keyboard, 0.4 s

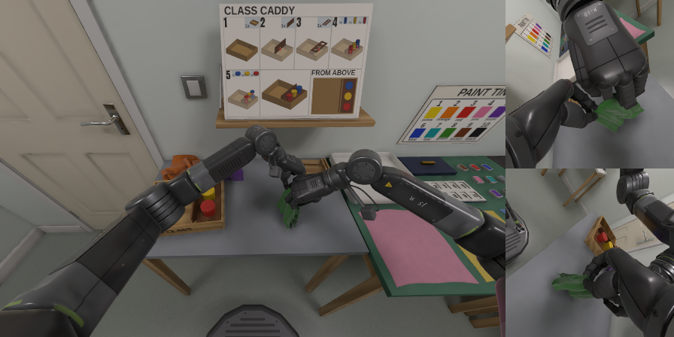R 142 467 320, -7 96 28, -99 -3 -14, 0, tips 16 40 123, 23 56 124, 6 55 124, -10 43 56, -22 42 51. L 129 467 394, 2 100 0, -99 2 -14, 0, tips 15 -36 126, 25 -50 126, 6 -52 126, -10 -43 56, -22 -41 51. Base. Head 0 42. Camera 611, 0 70 72, 100 0 0

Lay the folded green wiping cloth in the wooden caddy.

R> a11 r37 s6 L> a9 r37 s5
